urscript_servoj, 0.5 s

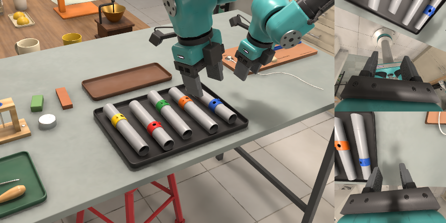R joints -11 33 112 -50 36 61, 643 -200 112, 24 -8 -97, -19 -98 3, 44. L joints -22 38 85 -6 71 18, 619 70 210, -19 -17 -97, -14 -97 20, 56. Camera 276 678 616, 48 -66 -57, -80 -60 2
servoj([-0.1974, 0.5787, 1.9553, -0.8705, 0.6208, 1.0642]) # right
rq_move(136) # right
servoj([-0.3854, 0.6595, 1.4899, -0.0961, 1.2348, 0.3069]) # left
rq_move(103) # left

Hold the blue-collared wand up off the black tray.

servoj([-0.2839, 0.6482, 2.1261, -1.5499, 0.5868, 1.9815]) # right
servoj([-0.4243, 0.9211, 1.0571, 0.1355, 1.5179, 0.1564]) # left
